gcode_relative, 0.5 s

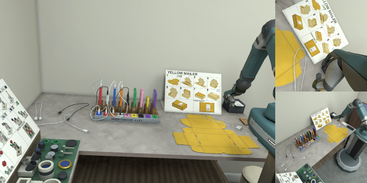R -33 -574 136, -25 -10 -96, 14 -99 6, 18, tips 17 24 106, 17 70 108, 6 44 75. Base. Camera 695 742 707, -9 -93 -37, -99 6 10

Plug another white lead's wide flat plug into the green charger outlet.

G91 G1 X-93.0 Y13.0 Z-56.2 A0.1 B3.5 C-5.2 S18.6
